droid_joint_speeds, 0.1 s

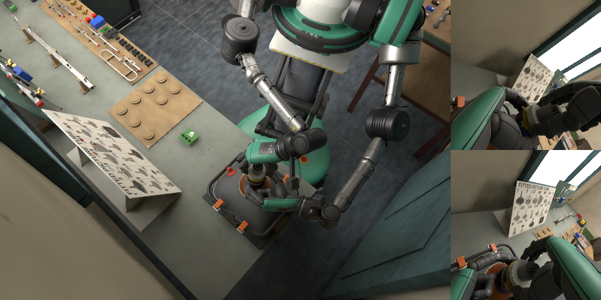R joints 101 -8 -96 50 71 -115 132, 556 11 265, 0 1 -100, 19 -98 -1, 42, tips 15 17 124, 24 74 125, 6 75 125, -10 43 56, -22 42 51. L joints 57 19 -39 51 120 -76 7, 559 18 236, -61 -79 -9, -79 59 18, 45, tips 15 -18 124, 23 -77 125, 7 -78 125, -10 -43 56, -22 -42 50. Torso joints 269. Base. Camera 932 95 1152, -40 -19 -90, -42 91 0

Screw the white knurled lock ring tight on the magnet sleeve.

[0.03, 0.04, 0.00, 0.10, -0.01, 0.01, -0.03, 0.70, -0.019, -0.090, 0.010, 0.000, 0.050, 0.010, 0.000, 0.040, 0.020, 0.000, 0.000, 0.000, 0.000, 0.000, 0.000, 0.00, 0.00, 0.00, 0.01, 0.00, 0.00, 0.00, 0.69, 0.000, 0.000, 0.000, 0.000, 0.000, 0.000, 0.000, 0.000, 0.000, 0.000, 0.000, 0.000, 0.000, 0.000, 0.000, 0.000, 0.000, 0.000, 0.00]
